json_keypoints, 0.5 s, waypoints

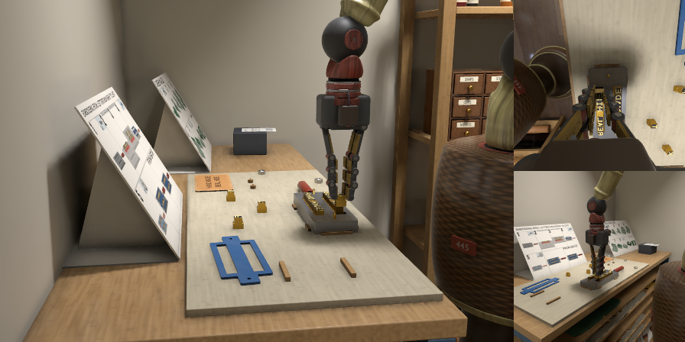R 438 -99 926, 0 0 -100, 92 -39 0, 14. Base. Camera 1088 714 1197, -48 -85 -22, -87 50 -1
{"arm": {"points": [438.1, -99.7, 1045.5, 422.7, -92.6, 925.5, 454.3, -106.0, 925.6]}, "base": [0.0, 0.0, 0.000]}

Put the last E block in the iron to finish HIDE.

{"arm": {"points": [436.9, -100.1, 1033.8, 423.6, -93.9, 913.7, 450.9, -105.5, 913.8]}, "base": [0.2, 0.0, 0.000]}
